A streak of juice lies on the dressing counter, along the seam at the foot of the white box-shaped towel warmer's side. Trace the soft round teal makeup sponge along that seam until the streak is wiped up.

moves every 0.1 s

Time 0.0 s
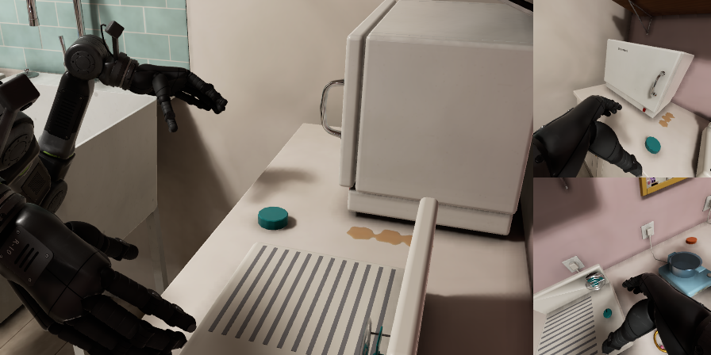C525 R472581361559564550555514418096t515488623i521606624m504606625r487607622l472604602e406535286 L467588504560565454430515430096t515512623i521394624m504394625r487393622l472396602e384630507

R500500499 L500499499
hold
Li501500500r500511501l500502501
R500499499 Li502500500m501500500r500542494l502524507
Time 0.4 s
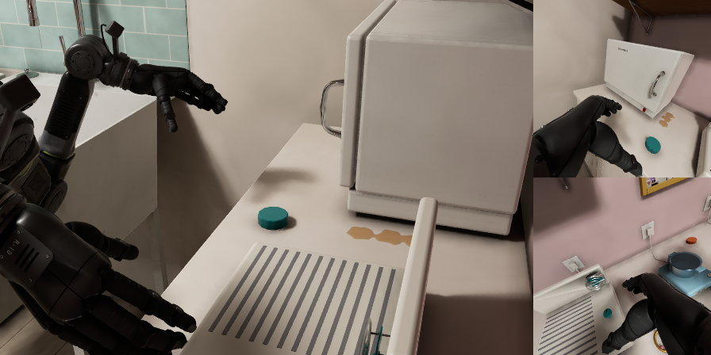C525 R472581361559564550555514418096t515488623i521606624m504606625r487607622l472604602e406535286 L467588504560565454430515430096t515512623i521394624m504394625r487395622l472396603e384630507

Lm502500500r502564467l506554496
Li502500500r503552448l507561468
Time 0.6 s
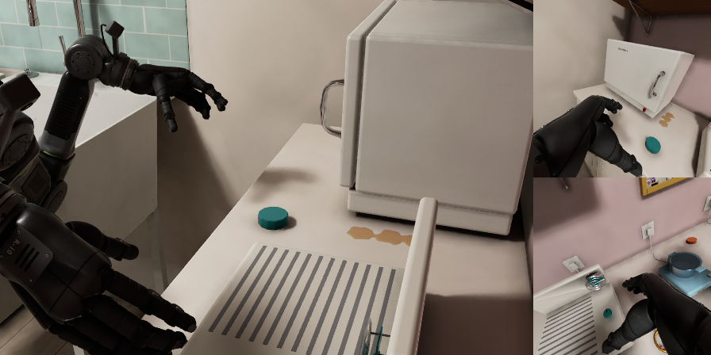C525 R472581361559564550555514418096t515488623i521606624m504606625r487607622l472604602e406535286 L467588504560565454430515430096t515512623i522395624m504394625r487422620l473410608e384630507

Lr502524456l504538454
Ll502512463
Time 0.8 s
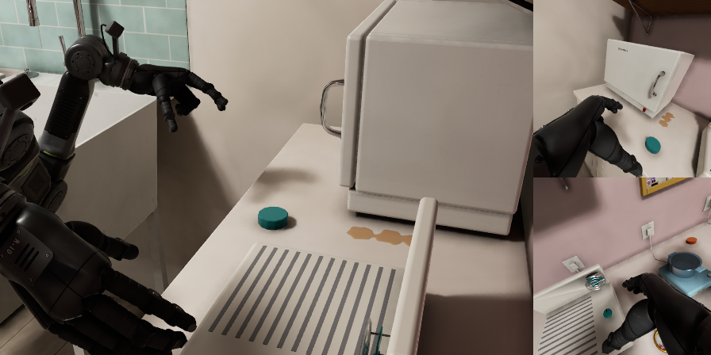C525 R472580361559564550555514418096t515488623i521606624m504606625r487607622l472604602e406535286 L467588504560565454430515430096t515512623i524395624m506394625r490461575l478462577e384630507

Lr500500495l500500483
Lr500499495l501500494
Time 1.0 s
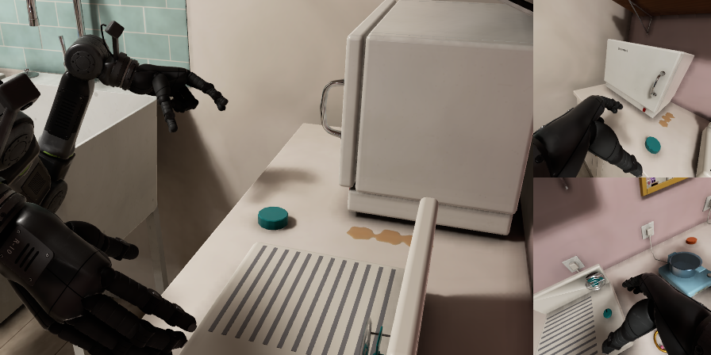C525 R472580361559564550555514418096t515488623i521606624m504606625r487607622l472604602e406535286 L467588504560565454430515430096t515512623i524395624m506394625r490461570l479461562e384630507

R500501499 Lr500499496
Re501498500 L500500499e497499497
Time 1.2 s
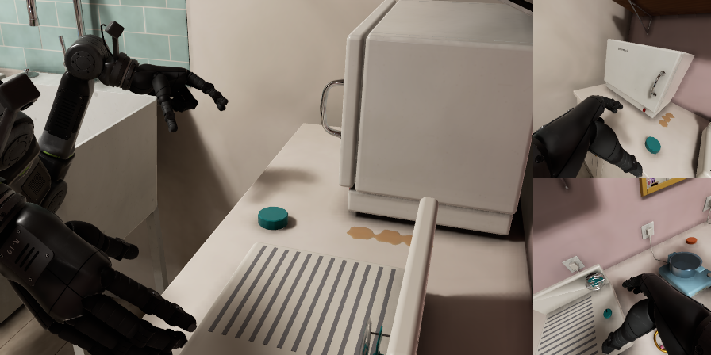C525 R472581361559564550555514418096t515488623i521606624m504606625r487607622l472604602e406535286 L467588504560565454430515430096t515512623i524395624m506394625r490460567l479461560e384630507

Re501495501 Le495498494
R500500499e500492501 Le493496491
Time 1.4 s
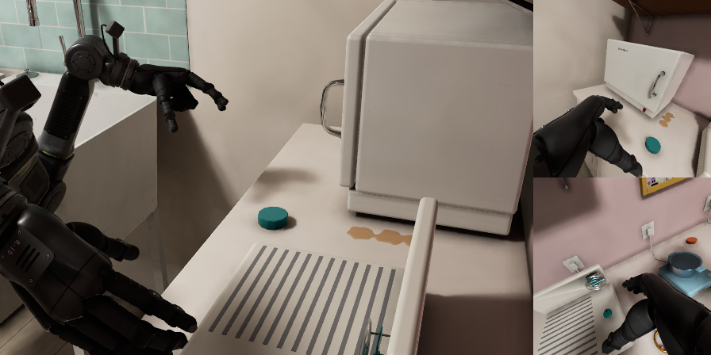C525 R472581361559564550555513418096t515488623i521606624m504606625r487607622l472604602e406534286 L467588504561565454430515430096t515512623i524395624m506394625r490460567l479461559e383629506

Re501492502 Le491495488
Re501490502 L500500499e490494486
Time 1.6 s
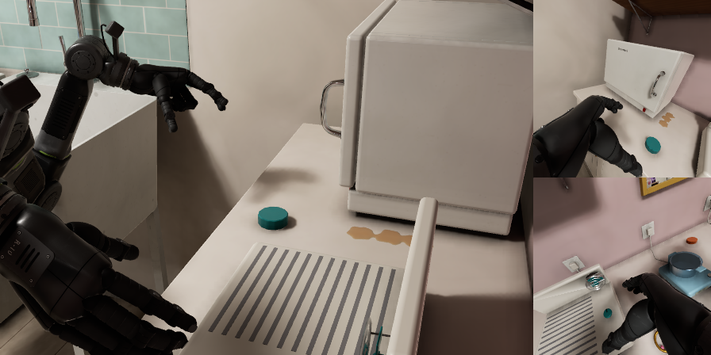C525 R472581361559564550555514418096t515488623i521606624m504606625r487607622l472604602e406533286 L467588504561565454430515430096t515512623i524395624m506394625r490460567l479461559e381628504

Re501489502 Le490493485
Re501489503 Le490492484
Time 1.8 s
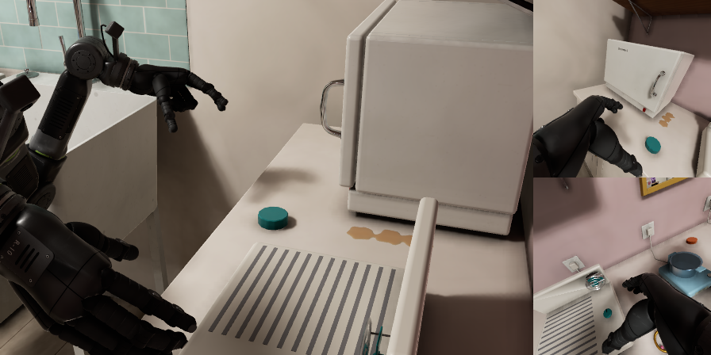C525 R472581361559564550555513418096t515488623i521606624m504606625r487607622l472604602e406530287 L467588504561565454430515430096t515512623i524395624m506394625r490460567l479461559e379627501

Re502489503 Le490491484
Re502489503 L500499499e490490483
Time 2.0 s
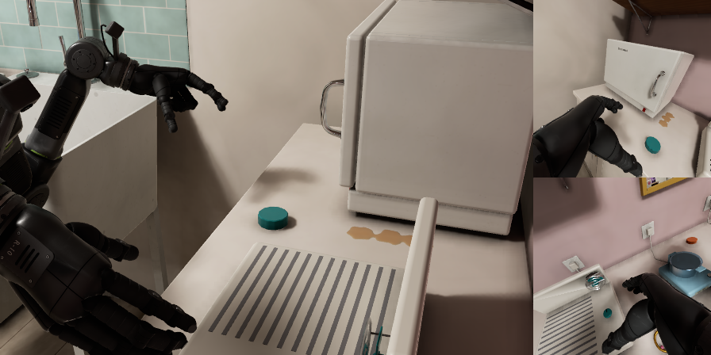C525 R472581361559564550555514418096t515488623i521606624m504606625r487607622l472604602e406528287 L467588504560565454430515430096t515512623i524395624m506394625r490460567l479461559e377625498

R500500498e502489503 Le490489483
R500499499e502490502 L500499499e491490485
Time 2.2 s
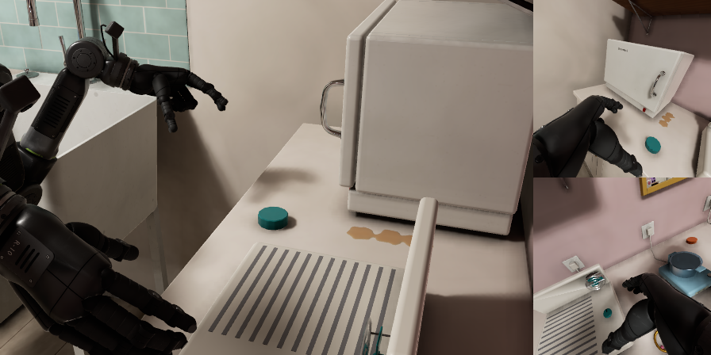C525 R472581361559564550555513418096t515488623i521606624m504606625r487607622l472604602e407526288 L467588504561565454430515430096t515512623i524395624m506394625r490460567l479461559e375623494

Re501493502 Le493491488
R500500499e501494501 L500498499e495493491
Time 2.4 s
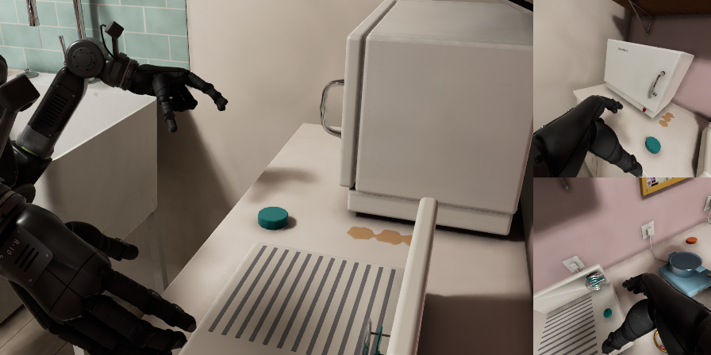C525 R472581362559564550555514418096t515488623i521606624m504606625r487607622l472604602e407524289 L467588504561565454430515430096t515512623i524395624m506394625r490460567l479461559e374621492

R500498498e500495501 Le497495494
hold
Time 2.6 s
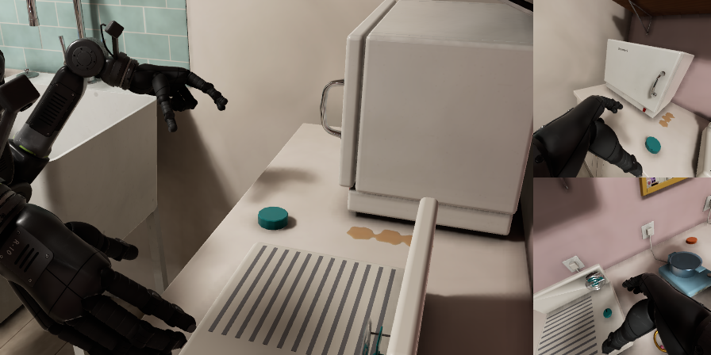C525 R472581361559564550555514418096t515488623i521606624m504606625r487607622l472604602e407523289 L467588504560565454430515430096t515512623i524395624m506394625r490460567l479461559e373620490

hold
hold
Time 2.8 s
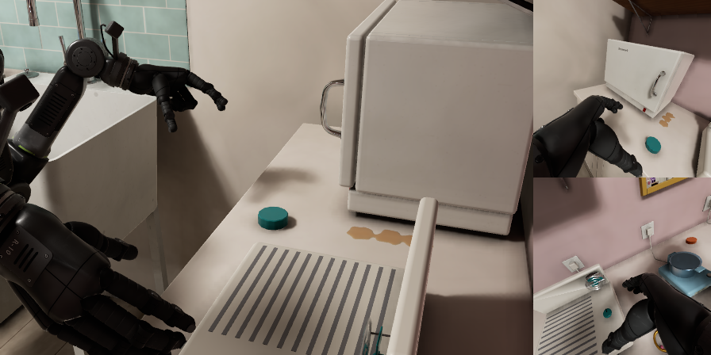C525 R472581361559564550555514418096t515488623i521606624m504606625r487607622l472604602e407523289 L467588504560565454430515430096t515512623i524395624m506394625r490460567l479461559e373620490

R501499499
hold
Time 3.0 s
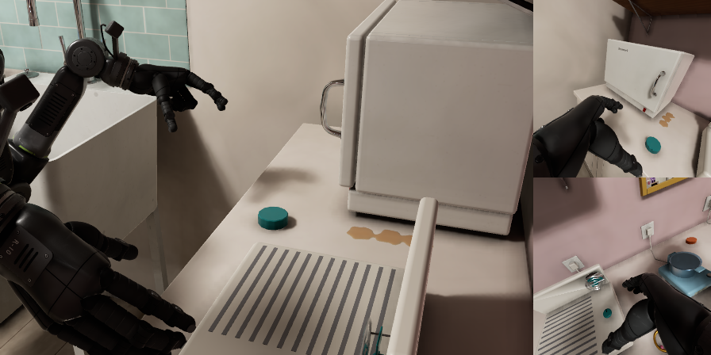C525 R472581361559564550555514418096t515488623i521606624m504606625r487607622l472604602e407523289 L467588504560565454430515430096t515512623i524395624m506394625r490460567l479461559e373620490

hold
L510505496500494500500t500496501i500507501m500504500
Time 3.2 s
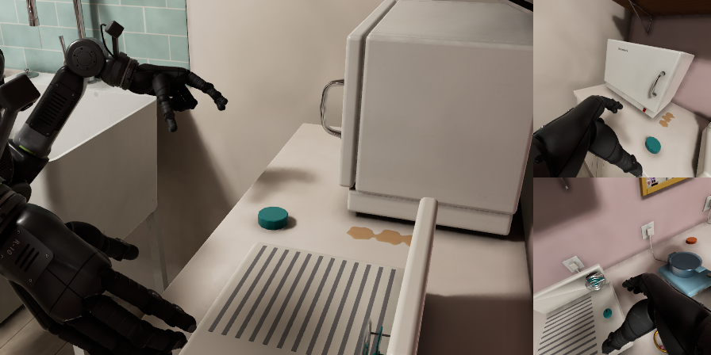C525 R472581361559564550555514418096t515488623i521606624m504606625r487607622l472604602e407523289 L467588504560565454430515430096t515512623i524395624m506394625r490460567l479461559e373620490

L522512492499487501500t500491501i500508501m500509500
L532518487499482501500t500491501i500507501m500505500
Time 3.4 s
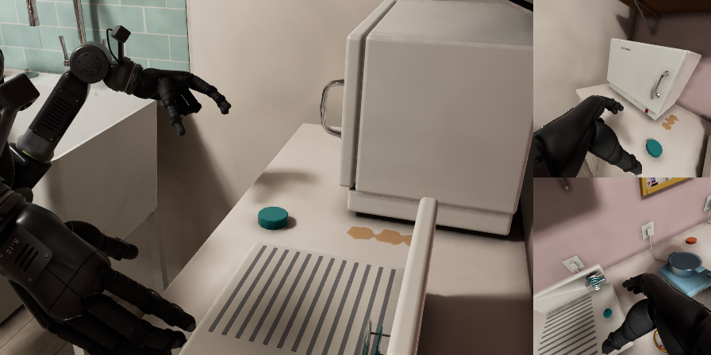C525 R472581361559564550555514418096t515488623i521606624m504606625r487607622l472604602e407523289 L471590504564565459436514424094t515508624i524401625m506398625r490460567l479461559e375622488

L536521484499480501500i500503500m500505500
L538522478499480501500t500496501i500502500
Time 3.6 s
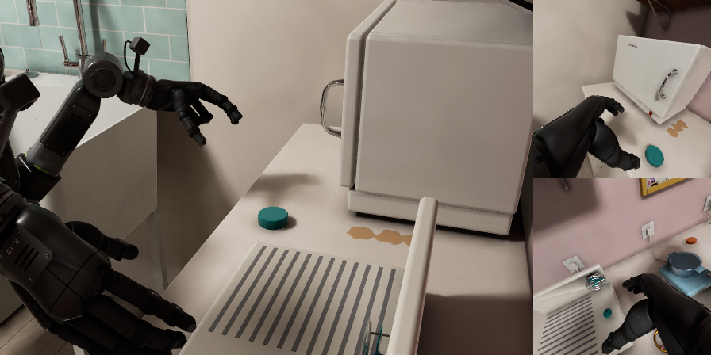C525 R472581361559564550555514418096t515488623i521606624m504606625r487607622l472604602e407523289 L478595501568565467447513416086t515503624i524403626m506401625r490460567l479461559e381625483

L538521473499479502500t500488501i500507500m500507500r500500497l500499498e535514465
L535521468500479502500t500498500i499500500m500501500r500500499l500499500e529508476
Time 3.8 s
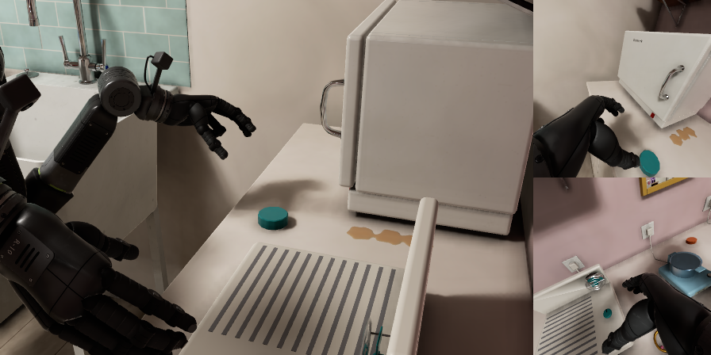C525 R472581361559564550555514418096t515488623i521606624m504606625r487607622l472604602e407523289 L486599496571566476459511409080t515500625i524406626m506404625r490460566l479461559e388628475

L531523465500479502500t500503499i500499500m501500500l500500501e524506479
L522527467500479501500i500497500r500500501e517505480
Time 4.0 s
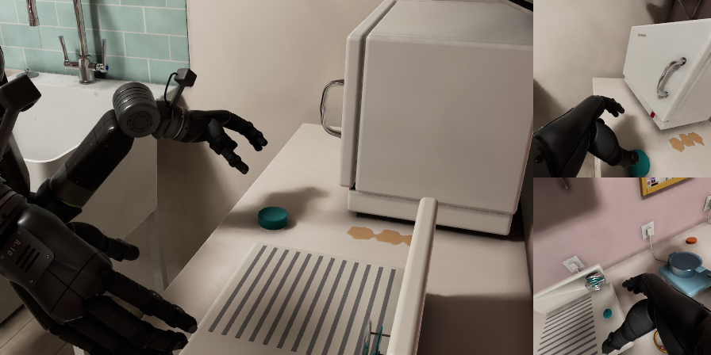C525 R472581361559564550555514418096t515488623i521606624m504606625r487607622l472604602e407523289 L493604490573567486473511404079t515498625i523405626m506404625r490460565l479461559e393629471

L514530471499480501500e511503483
L505529480500485501500e501501494
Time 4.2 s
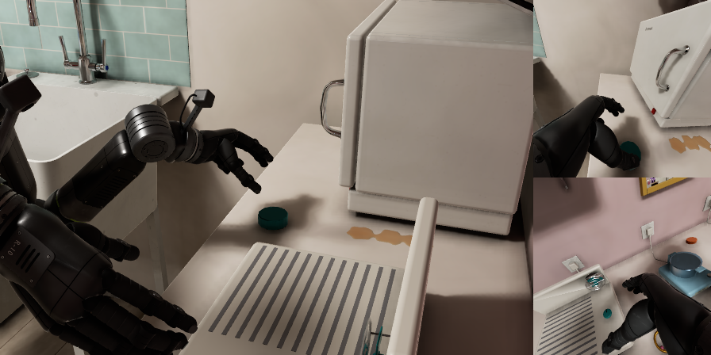C525 R472581361559564550555514418096t515488623i521606624m504606625r487607622l472604602e407523289 L497610484574567497487510401083t515502624i524405626m507404625r490460566l479461560e396630467

L499524489500490500500e495500502
R499499500 L497515496e494500505
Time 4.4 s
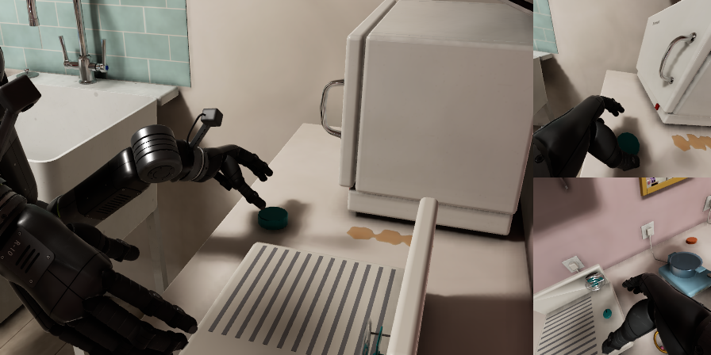C525 R472581361559564550555514418096t515488623i521606624m504606625r487607622l472604602e407523289 L497616481574567503494510401083t515502624i524404626m507404625r490460566l479461560e395630467

Le498500503
hold
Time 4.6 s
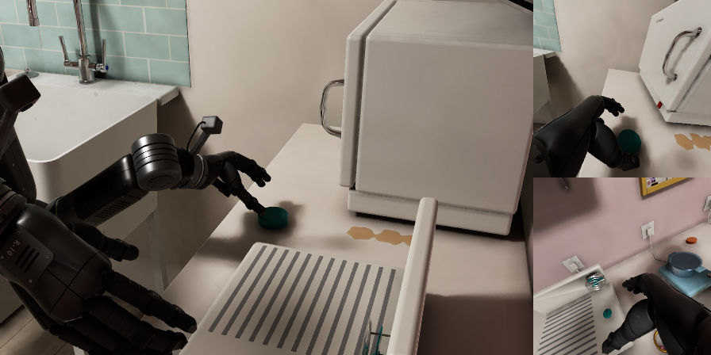C525 R472581361559564550555514418096t515488623i521606624m504606625r487607622l472604602e407523289 L496617481574567503496510401083t515502624i524404626m507404625r490460566l479461560e394630468

hold
hold
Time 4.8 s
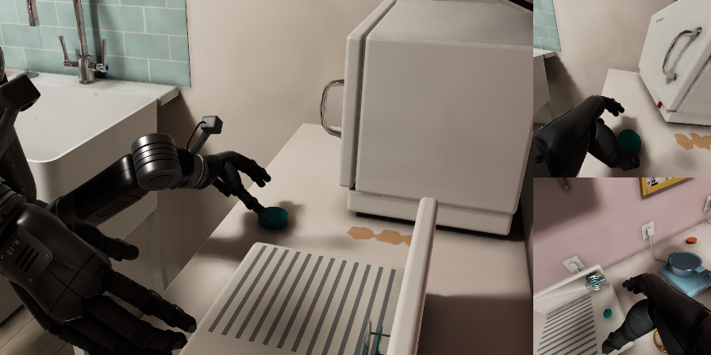C525 R472581361559564550555514418096t515488623i521606624m504606625r487607622l472604602e407523289 L496617481574567503495510401083t515502624i524404626m507404625r490460566l479461560e394630468

hold
hold
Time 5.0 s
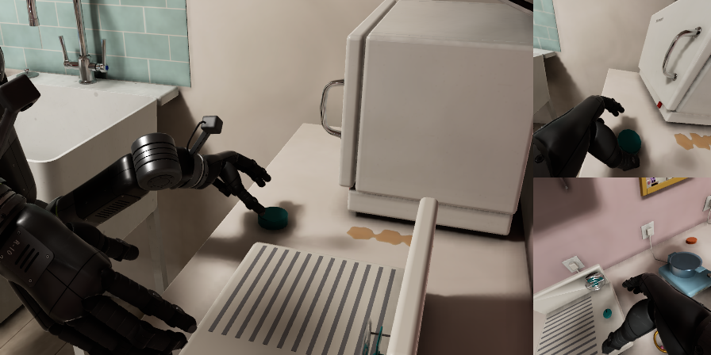C525 R472581361559564550555514418096t515488623i521606624m504606625r487607622l472604602e407523289 L496617481574567503495510401083t515502624i524404626m507404625r490460566l479461560e394630468

hold
L500498500
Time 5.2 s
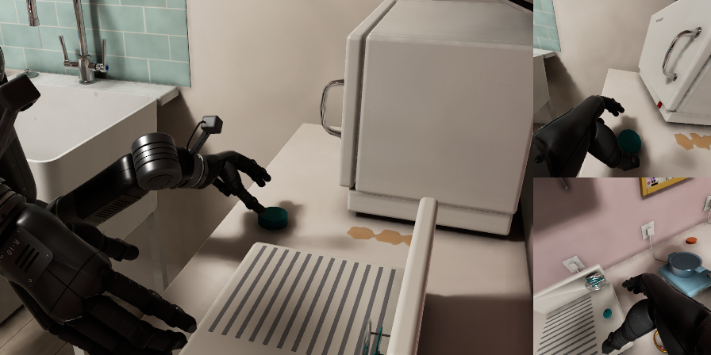C525 R472581361559564550555514418096t515488623i521606624m504606625r487607622l472604602e407523289 L496617481574567503495510401083t515502624i524404626m507404625r490460566l479461560e394630468

hold
hold
